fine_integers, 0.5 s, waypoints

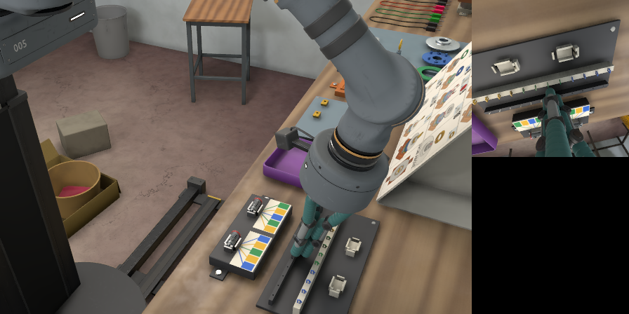R 617 -3 827, -26 0 -97, 48 -87 -13, 2. Camera 760 -522 1391, -35 72 -60, 90 43 -1
61658,-270,82713,-29446,-7904,3880,230

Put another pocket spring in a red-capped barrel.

61346,-84,83713,-29447,-7906,3874,0
